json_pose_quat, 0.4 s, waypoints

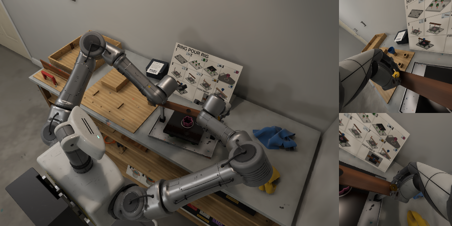R 666 -197 1041, 0 0 -100, 100 1 0, 16, tips 16 35 134, 26 69 135, 7 66 135, -11 43 69. L 584 93 1042, 0 0 -100, -45 -89 0, 17, tips 16 -35 133, 25 -68 135, 6 -69 135, -10 -44 69. Base. Camera -76 -501 2002, 49 41 -77, 63 -77 0
{"right": {"position": [0.666, -0.197, 1.041], "rotation": [0.002, 0.704, 0.710, 0.000], "gripper": 0.016, "thumb": [0.016, 0.035, 0.134], "index": [0.026, 0.069, 0.135], "middle": [0.007, 0.066, 0.135], "ring": [-0.011, 0.043, 0.069]}, "left": {"position": [0.584, 0.093, 1.042], "rotation": [0.001, -0.973, 0.231, 0.002], "gripper": 0.017, "thumb": [0.016, -0.035, 0.133], "index": [0.025, -0.068, 0.135], "middle": [0.006, -0.069, 0.135], "ring": [-0.010, -0.044, 0.069]}, "base": [0.000, 0.000, 0.000]}

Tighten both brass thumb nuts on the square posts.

{"right": {"position": [0.665, -0.194, 1.042], "rotation": [-0.003, 0.935, 0.355, 0.003], "gripper": 0.001, "thumb": [0.016, 0.047, 0.130], "index": [0.024, 0.063, 0.133], "middle": [0.006, 0.062, 0.133], "ring": [-0.011, 0.043, 0.064]}, "left": {"position": [0.583, 0.095, 1.043], "rotation": [-0.002, -0.791, 0.611, 0.002], "gripper": 0.002, "thumb": [0.017, -0.057, 0.126], "index": [0.024, -0.056, 0.131], "middle": [0.006, -0.057, 0.130], "ring": [-0.010, -0.044, 0.064]}, "base": [0.000, 0.000, -0.001]}
